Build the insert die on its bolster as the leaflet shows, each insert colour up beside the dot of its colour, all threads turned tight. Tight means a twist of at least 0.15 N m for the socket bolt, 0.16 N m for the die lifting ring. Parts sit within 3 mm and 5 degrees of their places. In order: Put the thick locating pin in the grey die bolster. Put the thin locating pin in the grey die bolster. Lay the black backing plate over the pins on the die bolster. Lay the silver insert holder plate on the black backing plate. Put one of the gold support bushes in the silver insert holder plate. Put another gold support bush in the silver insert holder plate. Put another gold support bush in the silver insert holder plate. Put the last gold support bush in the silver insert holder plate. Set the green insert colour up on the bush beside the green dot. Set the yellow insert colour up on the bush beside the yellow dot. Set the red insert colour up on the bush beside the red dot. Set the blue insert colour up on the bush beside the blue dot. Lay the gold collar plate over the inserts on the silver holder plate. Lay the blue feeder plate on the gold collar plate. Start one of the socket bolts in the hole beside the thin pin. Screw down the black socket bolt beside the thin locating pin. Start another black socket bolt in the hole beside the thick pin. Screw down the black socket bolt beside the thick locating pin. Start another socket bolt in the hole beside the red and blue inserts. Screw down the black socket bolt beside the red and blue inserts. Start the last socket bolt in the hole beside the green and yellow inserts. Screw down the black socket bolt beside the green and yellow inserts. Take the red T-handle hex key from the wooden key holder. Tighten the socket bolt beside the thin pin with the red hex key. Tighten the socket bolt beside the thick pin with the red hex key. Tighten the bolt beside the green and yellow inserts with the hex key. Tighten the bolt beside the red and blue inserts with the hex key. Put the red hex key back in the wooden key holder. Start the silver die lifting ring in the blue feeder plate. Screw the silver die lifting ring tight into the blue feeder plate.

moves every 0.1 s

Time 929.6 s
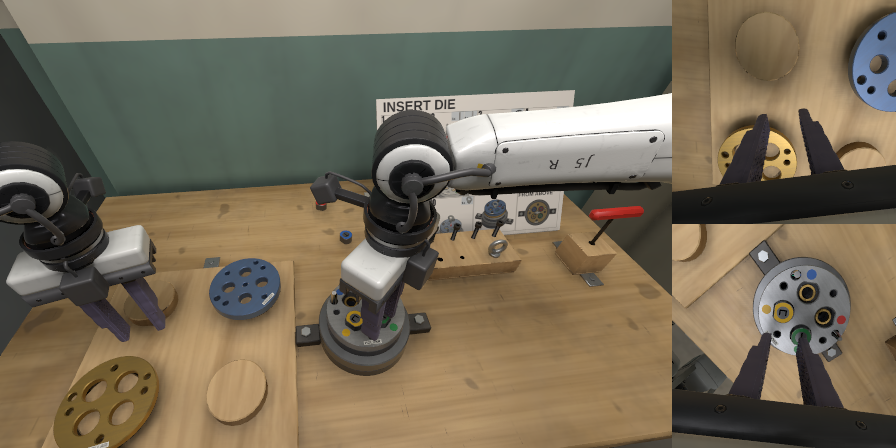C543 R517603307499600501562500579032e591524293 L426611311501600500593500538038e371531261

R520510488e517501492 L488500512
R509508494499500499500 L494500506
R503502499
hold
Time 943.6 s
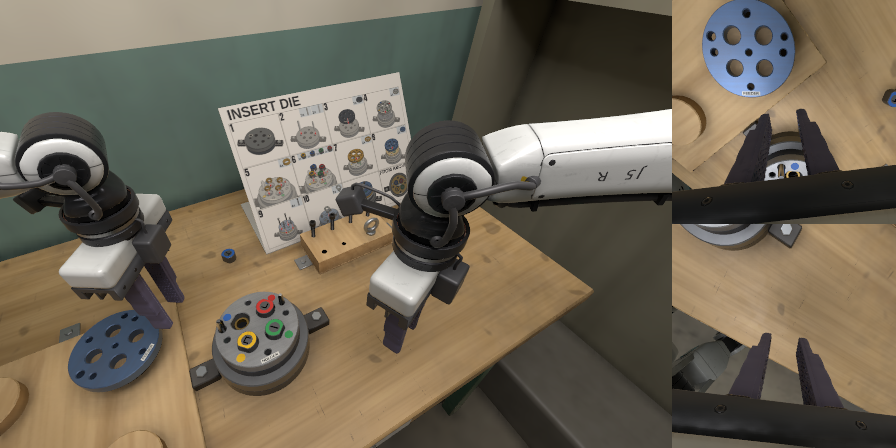C543 R522603304500600500561500579032e597523288 L437606314500600500504500600032e379529274

B505500575
B506500577
B506500578
B506501577
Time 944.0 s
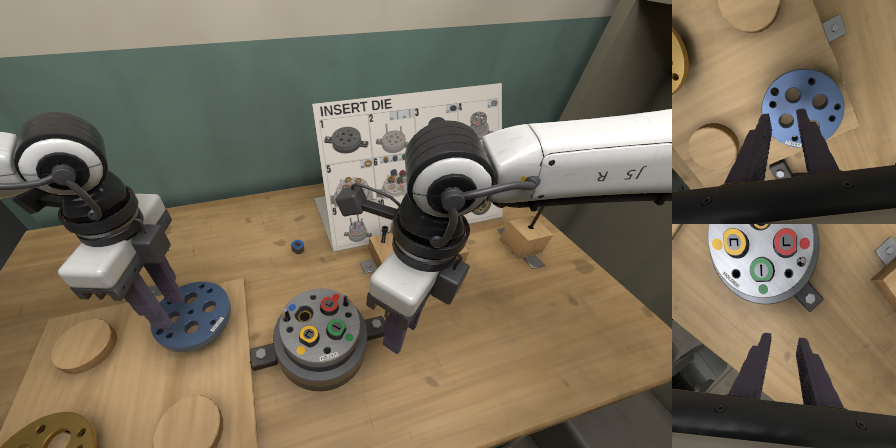C543 R522603304500600500561500579032e597523288 L438606314500600500504500600032e379529274

B506501573
R500500500 B505500569
B504500563
B504500556
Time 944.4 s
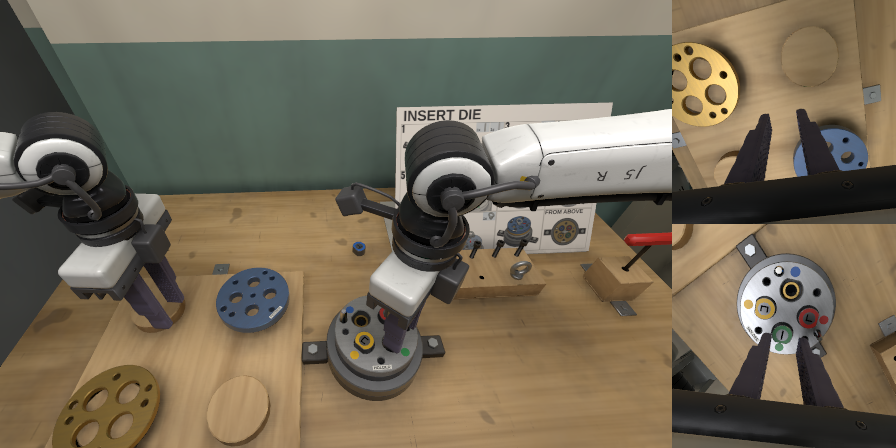C543 R522603304500600500561500579032e597523289 L438606314500600500504500600032e378529273

B504500548
B503500538
L501500500 B502500527
L501500500 B501500517
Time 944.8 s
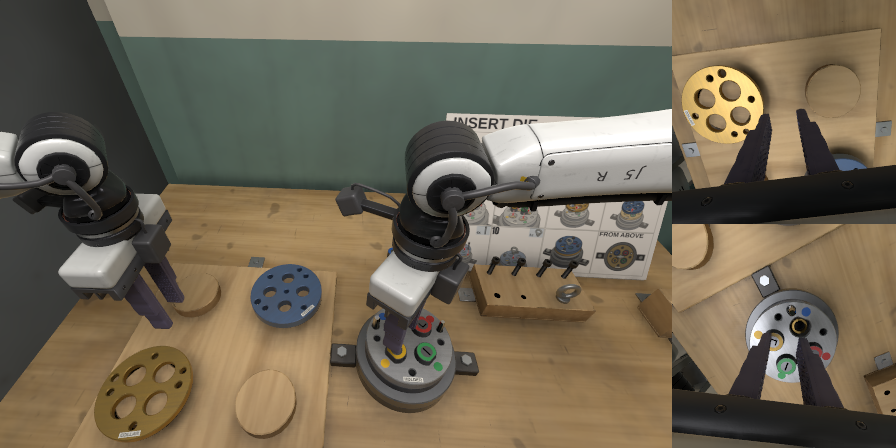C543 R522603304500600500561500579032e596523290 L438606314500600500504500600032e377529271

R501500500 L502500501
L501500501
R501500500
hold
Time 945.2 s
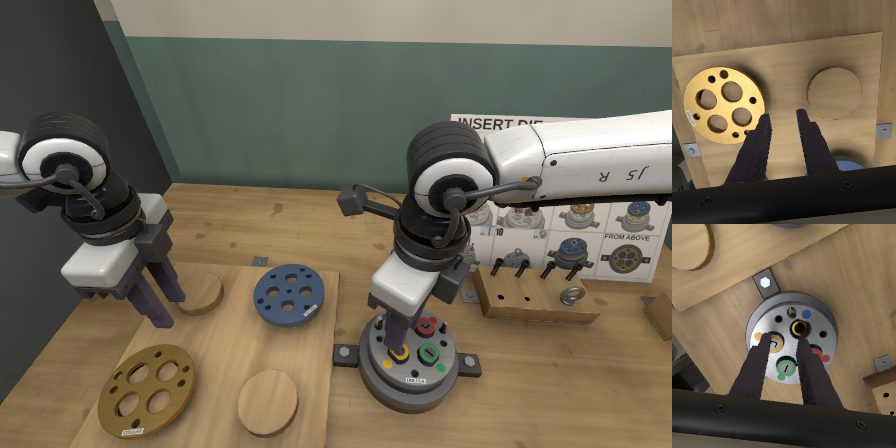C543 R523603304500600500561500579032e595523291 L438606314500600500504500600032e377529271

hold
R501493508500508500510
R502488519500518500500
R504493534500533500500
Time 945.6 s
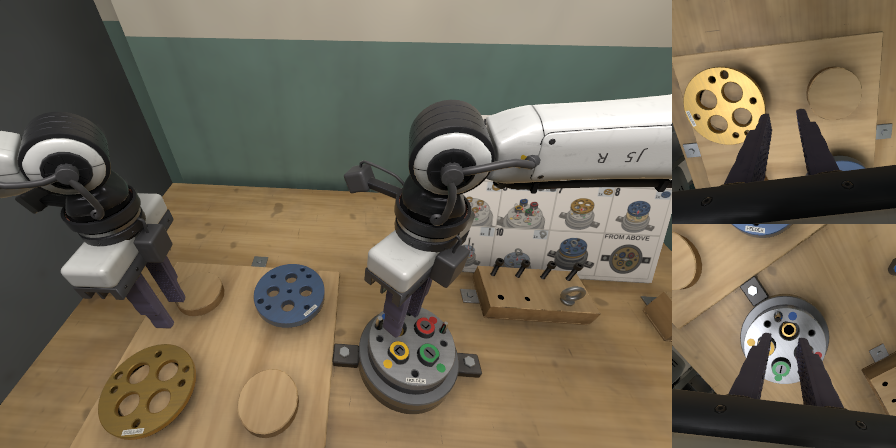C543 R523600310500600500575500566040e595522291 L438606314500600500504500600032e377529271

R506504547500546500500
R507515555500553500500e486506508
R507523557500555500500
R507528558501556500500
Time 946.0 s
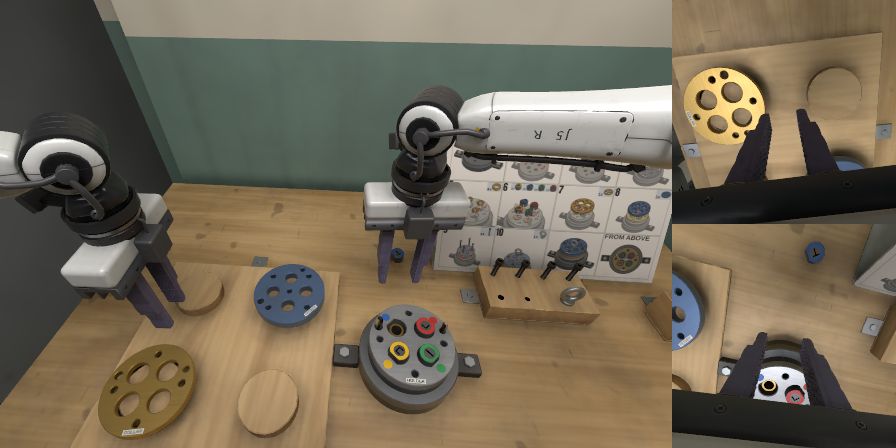C543 R526606330500600499600500502042e590525294 L438606314500600500504500600032e377529271

R507531558501556500500
R507528556501554500500
R506522552501550499500
R504515539502538499500
